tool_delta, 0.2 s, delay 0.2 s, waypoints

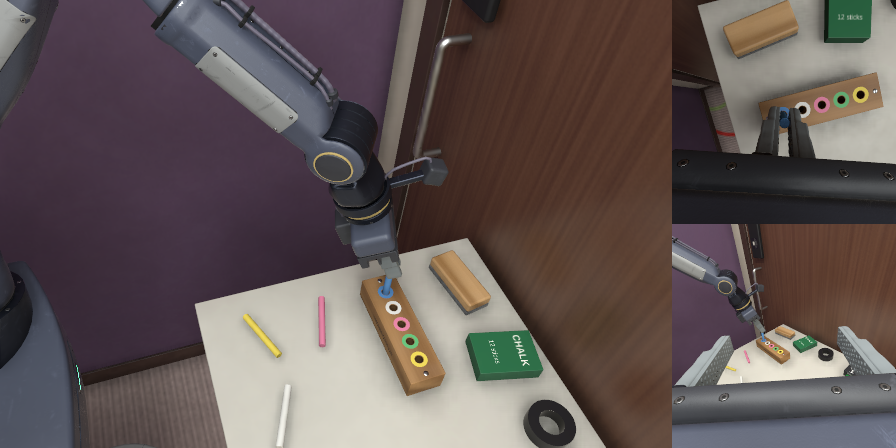R 57 346 32, 37 15 92, 93 -1 -38, 110. L 118 592 473, 38 93 1, 1 0 -100, 9. Camera 1490, 5 74 67, 100 -7 0

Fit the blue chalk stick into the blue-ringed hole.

R500499500500500500500 L494500515500500500497
